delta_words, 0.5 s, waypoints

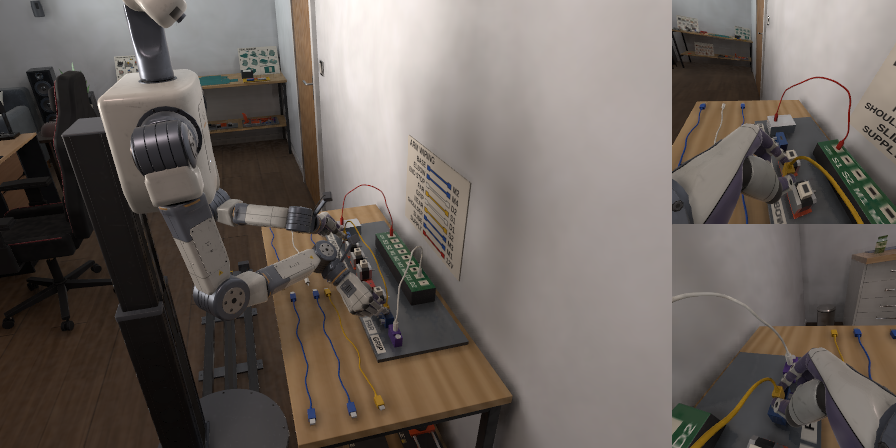R 103 785 952, 70 69 15, 20 1 -98, 4, tips 16 33 124, 16 58 125, 7 45 62, -10 43 56, -22 42 51. L -5 717 1248, 69 71 16, 22 0 -98, 4, tips 14 -33 124, 16 -60 125, 7 -45 63, -10 -43 55, -22 -42 50. Base. Camera 850, -2 48 88, 100 4 0

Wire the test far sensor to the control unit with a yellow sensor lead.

R right 1 up 3 near 1 tipleft 1 close 4t500525491i504475489m500500500r500500500l501499501 L right 1 tipaway 0 close 4t502489496i502510497m500500500r500500500l500500500 B500500500
